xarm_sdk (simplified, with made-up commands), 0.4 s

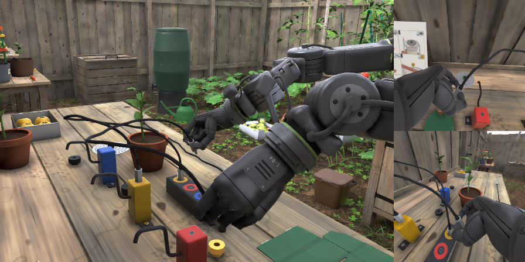R 723 -166 114, 56 23 -79, 37 -93 0, 3, tips 15 28 91, 17 49 91, 5 38 52, -8 36 47, -18 35 42. L 790 169 163, 34 -54 -77, -78 -62 9, 2, tips 14 -28 90, 15 -49 91, 6 -38 52, -9 -36 47, -18 -35 43. Base. Camera 905 534 391, -25 -92 -31, -96 26 2
right.set_servo_cartesian([723.4, -166.5, 114.1, 180.0, -37.5, 22.0])
right.set_gripper_position(29)
right.move_thumb(14.9, 28.1, 90.8)
right.move_index(16.7, 48.8, 91.2)
right.move_middle(5.5, 38.2, 52.3)
right.move_ring(-8.3, 35.9, 46.7)
right.move_little(-18.2, 35.5, 42.3)
left.set_servo_cartesian([789.9, 169.3, 163.3, 173.1, -39.1, -46.8])
left.set_gripper_position(24)
left.move_thumb(13.8, -28.4, 90.2)
left.move_index(15.2, -49.0, 91.3)
left.move_middle(5.6, -37.7, 52.4)
left.move_ring(-8.5, -36.4, 47.1)
left.move_little(-18.3, -35.0, 42.7)
base.move(0.0, 0.0, 0.0)

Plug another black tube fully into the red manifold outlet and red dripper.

right.set_servo_cartesian([727.8, -147.1, 98.3, 178.1, -52.9, 18.7])
right.set_gripper_position(0)
right.move_thumb(16.1, 37.7, 86.7)
right.move_index(17.4, 39.6, 86.0)
right.move_middle(5.5, 37.4, 52.9)
right.move_ring(-8.3, 36.0, 46.4)
right.move_little(-17.9, 35.5, 42.3)
left.set_servo_cartesian([801.7, 150.3, 142.8, 179.6, -55.0, -45.9])
left.set_gripper_position(0)
left.move_thumb(15.4, -37.6, 86.1)
left.move_index(17.2, -39.0, 85.8)
left.move_middle(5.6, -37.5, 52.4)
left.move_ring(-8.6, -36.6, 47.0)
left.move_little(-17.9, -35.1, 42.6)
